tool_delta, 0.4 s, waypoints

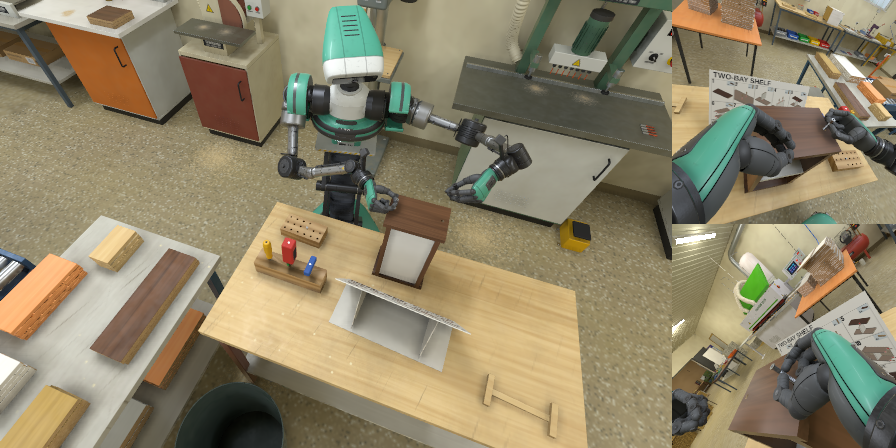R 229 848 721, 91 6 -41, -41 -2 -91, 0, tips 18 37 107, 19 53 108, 7 45 64, -10 43 57, -22 41 52. L 393 800 745, -74 60 29, 29 -10 95, 0, tips 16 -42 123, 23 -53 125, 6 -51 125, -10 -41 60, -22 -41 55. Base. Camera 1209, 2 80 60, 100 -3 0

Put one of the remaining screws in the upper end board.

R494500501500499501501t500503499i500496497m500500500r500499500l501499501 L500500499t500498500i500501500m500501499r500501501l500501501 B500500500
